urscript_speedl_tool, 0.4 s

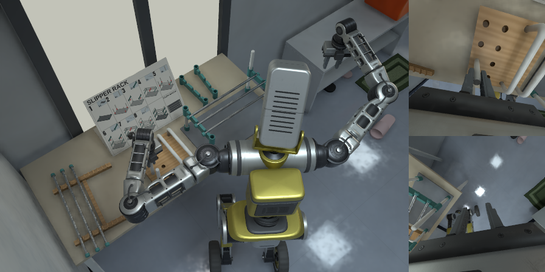R 538 1245 1137, 0 100 0, 100 0 0, 40. L -226 1449 776, 0 100 0, 79 0 61, 15. Base. Camera 1573, 0 85 53, 100 0 0

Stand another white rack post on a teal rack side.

speedl(in_tool([0.000, 0.000, 0.000, 0.00, 0.00, 0.00]), a=5) # right
rq_move(163) # right
speedl(in_tool([0.022, 0.048, -0.157, 0.00, 0.00, 0.00]), a=5) # left
rq_move(255) # left
set_base([0.000, 0.000, 0.000])
